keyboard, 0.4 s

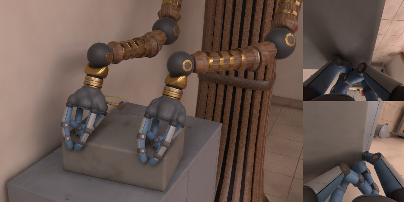R -206 618 1143, -20 89 -41, -84 -37 -39, 0, tips 0 37 114, 22 9 182, 5 26 184, 21 1 136. L 31 619 1081, -24 90 -36, 89 36 30, 0, tips 0 -38 113, -20 -3 135, -16 -40 186, -32 -18 185. Camera 722, 1 38 93, 100 -3 0

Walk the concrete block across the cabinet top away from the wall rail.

R> d2 r1 w15 j1 L> d1 w13
